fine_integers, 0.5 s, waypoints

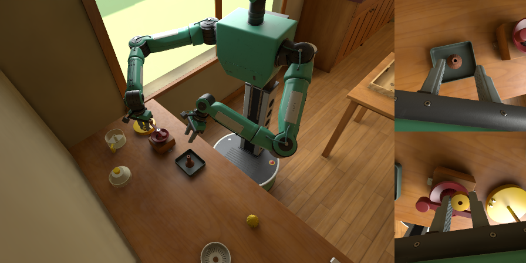R 628 -287 202, 0 -1 -100, 32 -95 1, 26. L 553 -35 230, 41 -24 -88, -50 -86 0, 46. Base. Camera 1056 524 1126, -47 -46 -76, -63 77 -8
62840,-28653,20205,30930,5008,-3,2614,55332,-3511,23029,28255,-7658,7197,4581,0,0,0

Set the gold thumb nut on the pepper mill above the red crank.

56596,-26864,18785,29809,9876,-122,1457,55305,-3533,23013,28234,-7680,7218,4582,27,-66,-5
